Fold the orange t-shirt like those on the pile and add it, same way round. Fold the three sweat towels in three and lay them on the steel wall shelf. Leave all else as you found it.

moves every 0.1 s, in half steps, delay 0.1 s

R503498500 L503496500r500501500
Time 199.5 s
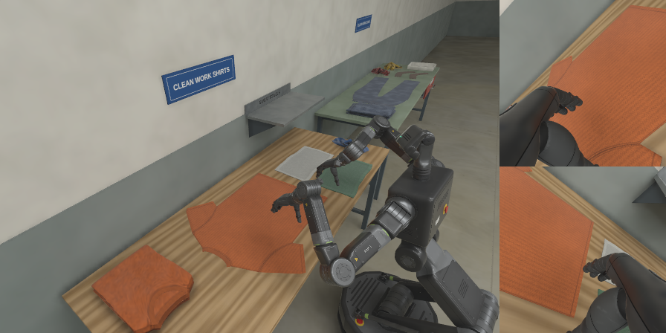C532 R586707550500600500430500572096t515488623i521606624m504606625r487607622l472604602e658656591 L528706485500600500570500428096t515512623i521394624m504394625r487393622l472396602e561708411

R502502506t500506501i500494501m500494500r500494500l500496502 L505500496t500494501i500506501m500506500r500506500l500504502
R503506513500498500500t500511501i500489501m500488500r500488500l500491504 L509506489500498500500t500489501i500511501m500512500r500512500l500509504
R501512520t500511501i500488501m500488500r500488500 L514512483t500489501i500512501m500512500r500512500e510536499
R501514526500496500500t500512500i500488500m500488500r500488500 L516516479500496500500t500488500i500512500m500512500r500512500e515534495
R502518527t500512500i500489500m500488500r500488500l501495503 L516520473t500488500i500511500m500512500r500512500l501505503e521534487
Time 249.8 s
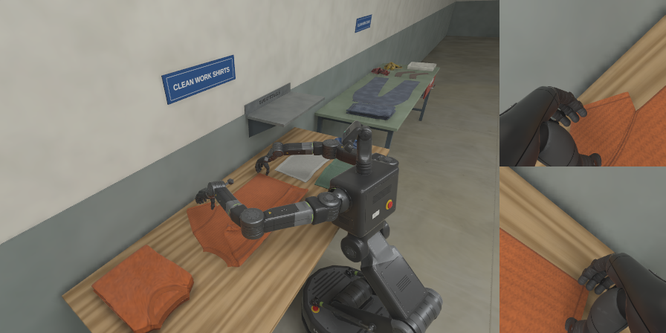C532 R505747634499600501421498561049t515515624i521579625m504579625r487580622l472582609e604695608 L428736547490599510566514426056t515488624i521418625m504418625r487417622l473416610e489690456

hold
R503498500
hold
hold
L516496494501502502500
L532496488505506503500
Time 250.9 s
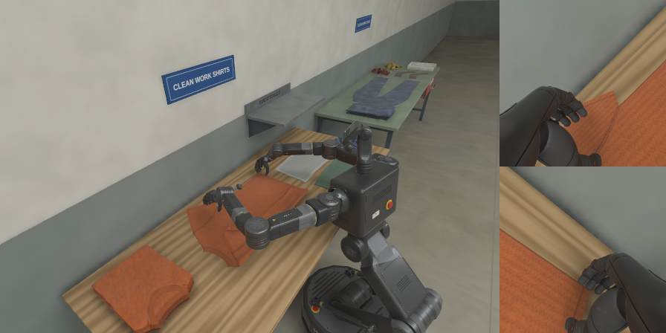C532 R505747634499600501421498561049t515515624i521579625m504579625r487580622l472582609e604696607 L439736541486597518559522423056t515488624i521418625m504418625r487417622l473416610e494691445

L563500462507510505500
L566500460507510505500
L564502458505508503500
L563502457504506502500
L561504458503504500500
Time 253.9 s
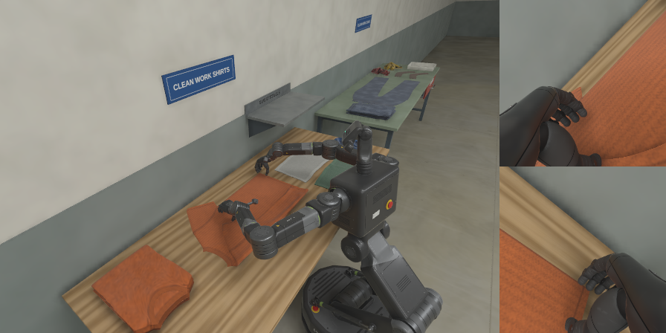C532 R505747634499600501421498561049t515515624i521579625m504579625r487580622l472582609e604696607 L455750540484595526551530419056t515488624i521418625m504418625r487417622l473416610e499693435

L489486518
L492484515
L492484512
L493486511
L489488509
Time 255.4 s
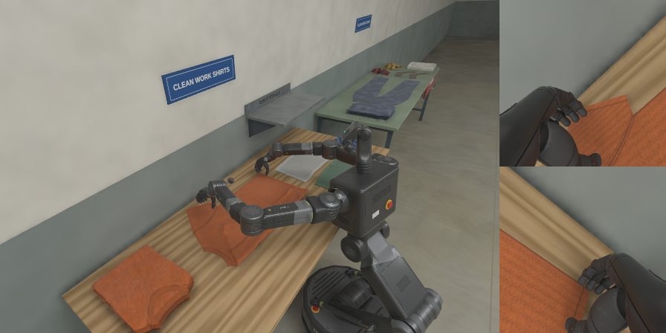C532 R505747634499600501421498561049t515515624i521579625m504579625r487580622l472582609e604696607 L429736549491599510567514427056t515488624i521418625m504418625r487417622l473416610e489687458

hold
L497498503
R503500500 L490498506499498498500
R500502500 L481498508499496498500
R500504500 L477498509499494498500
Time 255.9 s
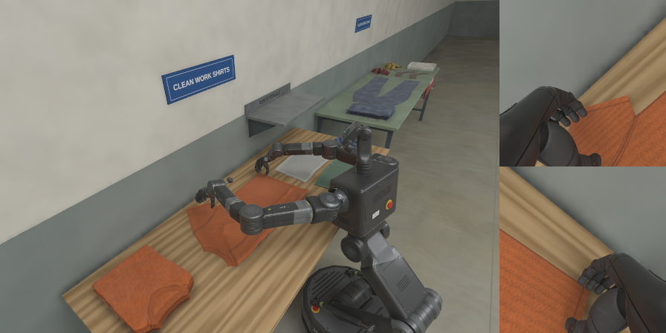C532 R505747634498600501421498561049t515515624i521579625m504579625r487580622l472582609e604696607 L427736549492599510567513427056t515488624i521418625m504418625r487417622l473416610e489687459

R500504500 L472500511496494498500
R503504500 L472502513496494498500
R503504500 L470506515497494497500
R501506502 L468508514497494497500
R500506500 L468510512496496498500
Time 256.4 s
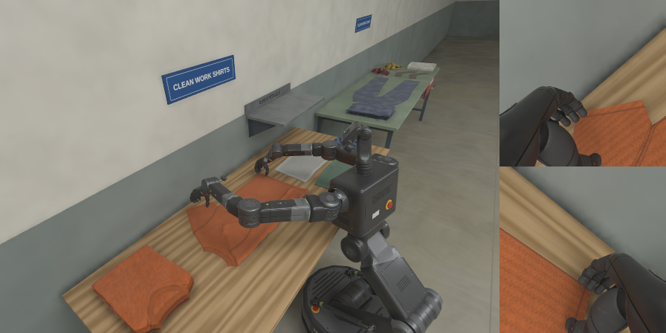C532 R504749635498600501421498561049t515515624i521579625m504579625r487580622l472582609e603697606 L419738553494600507571509431056t515488624i521418625m504418625r487417622l473416610e487687469

R502506499 L469512513496496498500
R502506499 L474514512497496497500
R503506500 L476516512497496497500
R503506500 L478518508
R503504500 L481518508497498500500
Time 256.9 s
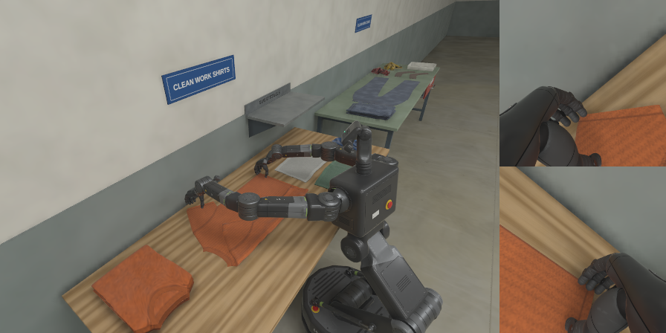C532 R504752635499600501421498561049t515515624i521579625m504579625r487580622l472582609e602698606 L411742556497600503574505433056t515488624i521418625m504418625r487417622l473416610e486689482

R504504499 L485520507496498498500
R504504499 L488524508
R504506499 L491528505499500498500
R504506499 L494530502
R503504497 L498528501
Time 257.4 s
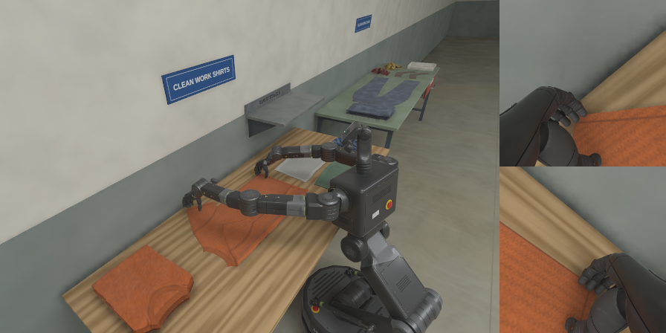C532 R504754635498600501421498561049t515515624i521579625m504579625r487580622l472582609e602699605 L406750558499600502574502433056t515488624i521418625m504418625r487417622l473416610e487694493

R503502500 L502524499
L504516499
R504500499
hold
hold
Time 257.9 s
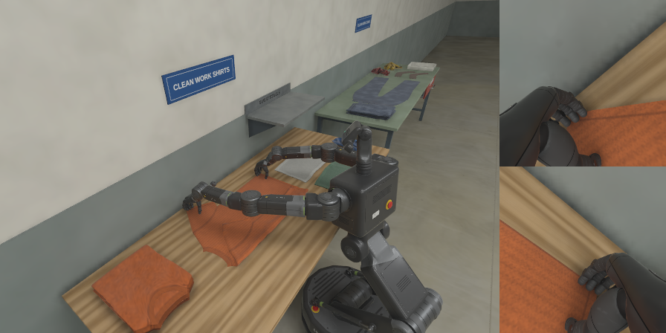C532 R504754635498600501421498561050t515514624i521579625m504579625r487580622l472582609e602699605 L406754558498600502574502433055t515488624i521418625m504418625r487417622l473416610e488697497

R503500497t500503500i500497500m500497500r500497500l500498500 L506502498t500497500i500503500m500503500r500503500l500501500
Rt500505500i500495500m500495500r500495500l500496500 L507502496t500495500i500505500m500505500r500505500l500503500
R506502498r500494500l500496500 L507502496m500505500
Rt500504500i500495500m500495500r500494500l500496500 Lt501495500i500505500m500505500r500505500l500503500
R504500499t500504500i500495500m500495500r500494499l500495500 L506502498i500505500m500505500r500506499l500503500
R504500499m500495500r500494499 L506502498t501496500m500505500r500506499
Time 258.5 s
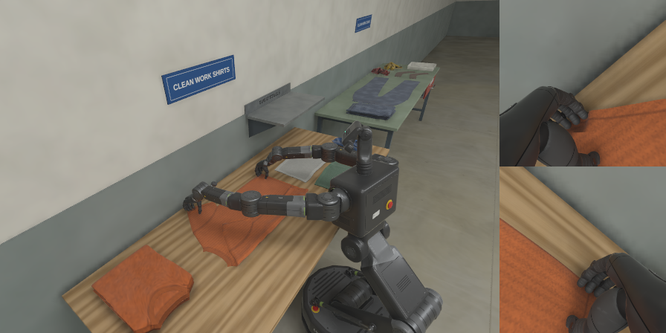C532 R504754635499600501421498561041t515518624i521574625m504574625r487574622l472577609e602699605 L407754558499600501574502433048t514485624i521423625m504423625r487422622l473419610e488697496

R504502499t500504500i500495500m500495500r500494500l500495500 L506502498t501496500i500504500m500505500r500506500l500503500
R504502499t500504500i500495500m500495500l500495500 L506502498t501495500i500504500m500505500r500505500l500503500
R506502498t500504500m500495500r500495500l500495500 L506502498i500504500m500505500r500504500l500503500
Rt500505500i500495500m500495500r500494500l500495500 L506502498t501495500i500504500m500505500r500505500l500503500
R504502499t500505500i500495500m500495500l500495500 L506502498t501495500i500504500m500505500r500505500l500503500
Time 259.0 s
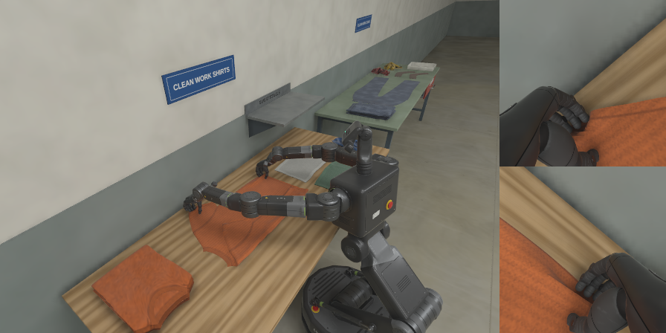C532 R505754634499600501421498561030t515521624i521567625m504566625r487566622l472570609e603699606 L407754557499600501574502433037t514482624i521429625m504430625r487431621l473424610e488697494

R504502499t500505500i500495500m500495500r500495500l500495500 L506502498t501495500i500504500m500505500r500505500l500503500
R506502498t500505500i500495500m500495500r500495500l500494500 L506502498t501495500i500504500m500505500r500505500l500504500
Rt500506500i500495500m500495500r500495500l500494500 L506502498t501494500i500504500m500505500r500505500l500504500
R504502499t500506500i500495500m500495500r500495500l500494500 L506502498t501494500i500504500m500505500r500505500l500504500
R504502499t500506500i500495500m500495500r500494500l501494500 L505502496t501494500i500504500m500505500r500505500l500505500
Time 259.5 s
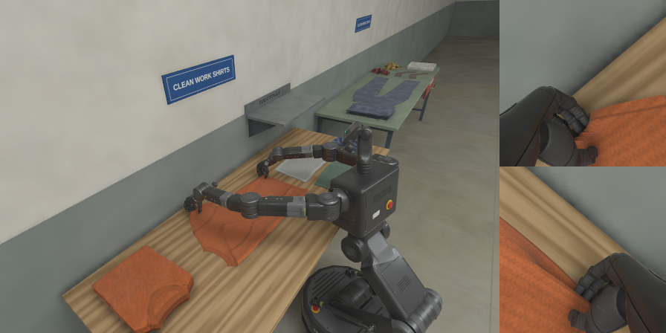C532 R505754634498600501421498561018t515526625i521560625m504559625r487557622l472561609e604699607 L408754557498600501574502433026t514477625i521435625m504438626r487439622l473429610e487697492

R506502500t500507500i500494500m500495500r500494500l501494500 L505502496t501494500i500504500m500506500r500505500l500505500e500494500
R506502500t500507500i500494500m500494500r500494500l500494500 L506502498t501494500i500504500m500506500r500505500l500506500e500494500
R506502500t500508500i500494500m500494500r500495500l500494500 L506502498t500493499i500504500m500506499r500505500l500506500
R506502498t500509499i500493499m500494499l500495500 L507502496t500493499i500504500m500506499r500505500l500506500
Rt500506499i500497499m500498499 Lt500493500i500504500m500505500r500505500l500506500
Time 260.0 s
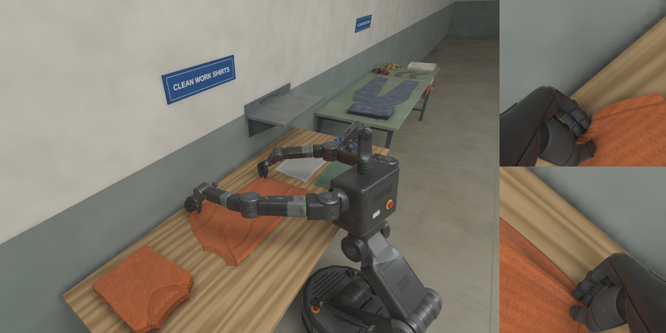C532 R506754633498600501421498561006t515531625i521553626m504553626r487550622l472553610e604699607 L408754557498600502574502433014t515472625i521440625m504445626r487445622l472436610e487695491

R506502500t501510497i499494498m500497498 L506502498i500504500m500505500r500505500l500506500
R507502499t501515495i499493497m501495498 L506502498t500495500i500504500m500505500r500504500l500506499
L506502495t501493499i500505500l500506499
R506502498 L506502495t501492499i500505500l500506500
Rt501515496 Lt501495499i500505499m500501499
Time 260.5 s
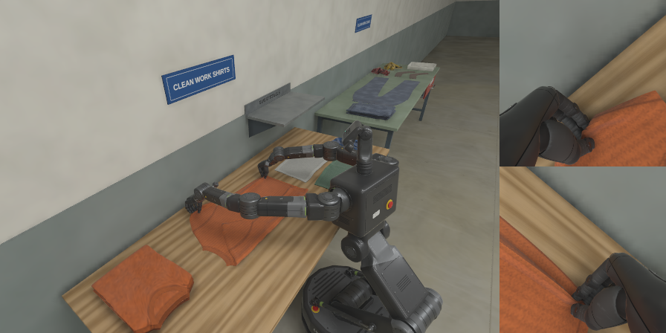C532 R506754633498600501421498561000t515534625i521548625m504549626r487547622l472549610e605699608 L409754556498600502574502433002t514466625i521447626m504451626r487453622l472446609e487695489

R506502498 L506504495m500502499l501503500
R506502498 L506504495t501490497i499504498m500504498
L508504494t502486496i499506498m500505498
R506502498 Lt502485496
R507502496 L506502495m501505498
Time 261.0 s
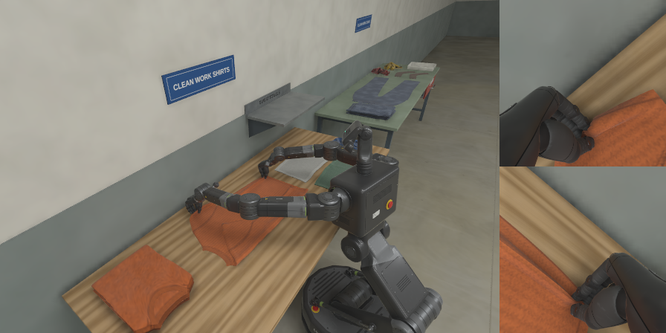C532 R507754633498600501421498561000t515535625i521548625m504550626r487547622l472549610e606699608 L409754556498600502574503433000t514464625i521449626m503451626r487453622l473451609e487695488

L507504496
R506502498 L507504496
R506504498 L507504496i499507497
R506502498 L508504494
R506502498
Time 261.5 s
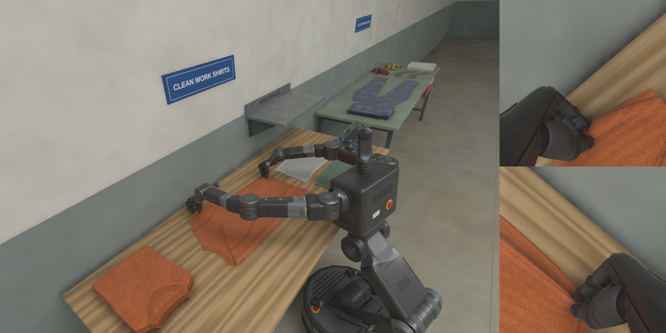C532 R507754632498600501421498561000t515535625i521548625m504550626r487547622l472549610e607699609 L410754555498600502574503433000t515464625i521449626m504451626r487453622l473451609e487694487

hold
hold
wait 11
R504500499 L506494495
R504496499 L508484494
R504492499501500502500 L509474495
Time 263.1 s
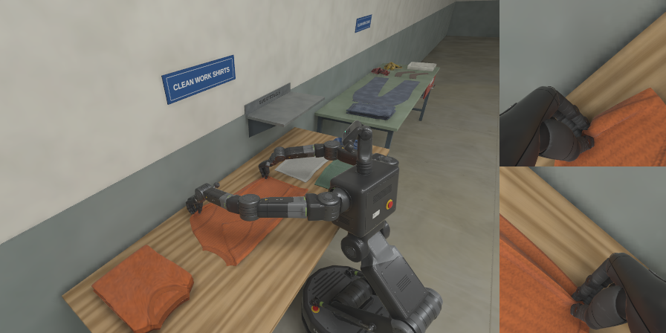C532 R508754632498600501421498561000t515535625i521548625m504550626r487547622l472549610e607698609 L410754555498600502574502433000t515463625i521448626m504451627r487453622l473451609e487694486

R506488498 L510466497501500502500
R506486498501500504500 L510464494503500503500
R504484499i499494498 L513466491
R504486499503500503500 L515466490503500503500
R504486499503500503500 L518466487
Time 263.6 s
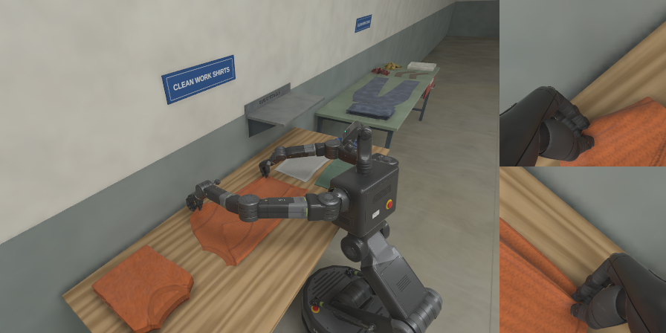C532 R508752632497600502421496561000t515535625i521548625m504549626r487547622l472549610e609697611 L412747553497600503574504433000t515463625i521448626m504451627r487453622l473451609e486690480

R506490498503500503500 L523464483503500503500
R506488495t501515495 L527464482503500503500
R509490495503500503500 L532464478503500503500
R510488494503500503500 L535466476503500503500
R513490494501500504500 L536470474504500505500
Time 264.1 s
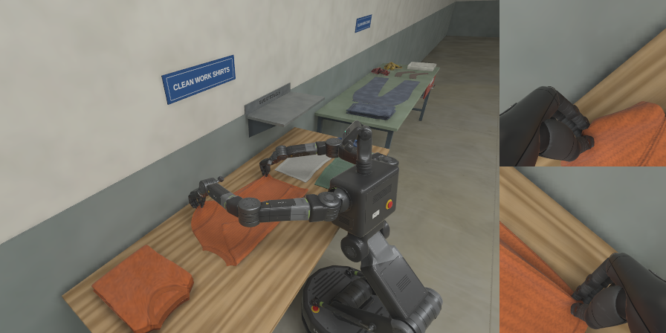C532 R509749631495600504421494561000t515535625i521549625m504549626r487547622l472549610e611696612 L416739550495600505574507434000t515463625i521448626m504451627r487453622l473451609e487687469

R513488491502500506500 L537472476504500505500
R515488490504500505500 L540474473503500503500e511492454
R517488489504500505500 L541476471503500503500
R518490490503500503500 L544478468503500503500
R518492490503500503500 L545482467503500503500
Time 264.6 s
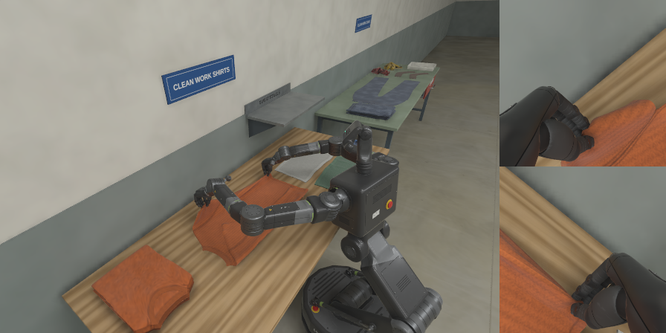C532 R511747629491599507421489561000t515535625i521549625m504549626r487547622l472549610e615695615 L425732543491599508574512434000t515463625i521448626m504451627r487453622l473451609e490686455

R518490487503500503500 L547482465504498505500
R518492487504500505500 L547486465
R518494487 L550488466503498503500
R518496487501500504500 L550492466
R518496490501500504500 L548498464504500502500
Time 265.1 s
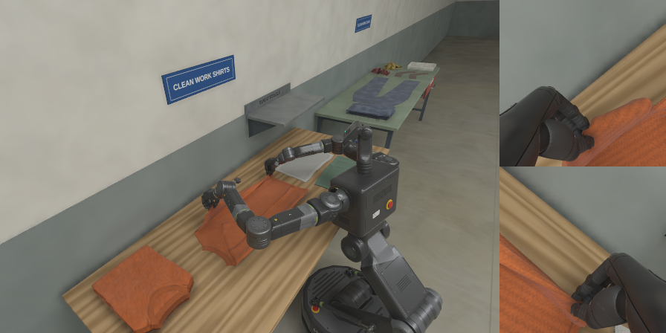C532 R515745626488599510422484561000t515535625i521549625m504549626r487547622l472549610e620694618 L438728534487599510575517435000t515463625i521448626m504450627r487453622l473451609e495689441

R517498489503500503500 L548504464
R517500489503500503500 L548510464501498502500
R517502489503500503500 L550514466501498502500
R518502490503500503500 L548518467e534522460
R517502489503500503500 L546518468501500502500e534522463
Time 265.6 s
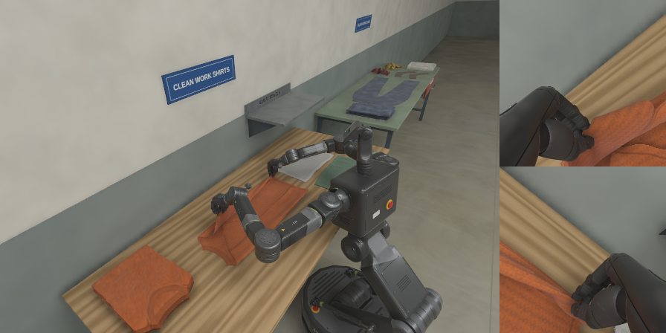C532 R519745624485598512423481560000t515535625i521549625m504549626r487547622l472549610e624694620 L448730525485598512575519437000t515463625i521448626m504450627r487453622l473451609e503693429

R515502490 L542518469e532520467
R515502490503500503500 L539518472501498502500e532514470
R516504491 L536520474e529514473
R515504490 L535520476e529512475
R513504491501500502500 L533522477499498498500e526512478
